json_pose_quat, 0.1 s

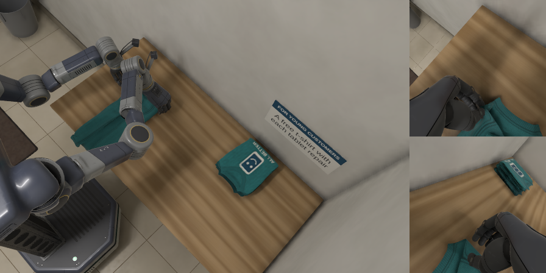R 598 -67 848, 1 14 -99, 30 -95 -13, 22, tips 15 29 125, 21 65 125, 4 65 125, -13 66 122, -28 68 109. L 582 73 833, 0 -65 -76, -30 -73 62, 0, tips 16 -45 123, 21 -59 126, 4 -53 125, -13 -50 121, -28 -51 109. Base. Camera 140 -593 2163, 34 21 -92, 70 -71 10
{"right": {"position": [0.598, -0.067, 0.848], "rotation": [0.068, -0.986, -0.150, -0.015], "gripper": 0.022, "thumb": [0.015, 0.029, 0.125], "index": [0.021, 0.065, 0.125], "middle": [0.004, 0.065, 0.125], "ring": [-0.013, 0.066, 0.122], "little": [-0.028, 0.068, 0.109]}, "left": {"position": [0.582, 0.073, 0.833], "rotation": [0.340, 0.928, -0.142, 0.052], "gripper": 0.000, "thumb": [0.016, -0.045, 0.123], "index": [0.021, -0.059, 0.126], "middle": [0.004, -0.053, 0.125], "ring": [-0.013, -0.050, 0.121], "little": [-0.028, -0.051, 0.109]}, "base": [0.000, 0.000, 0.000]}

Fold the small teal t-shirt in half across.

{"right": {"position": [0.598, -0.068, 0.844], "rotation": [0.063, -0.988, -0.137, -0.011], "thumb": [0.015, 0.028, 0.125], "middle": [0.004, 0.066, 0.125]}, "left": {"thumb": [0.019, -0.069, 0.110], "index": [0.020, -0.040, 0.119], "middle": [0.005, -0.046, 0.122]}}
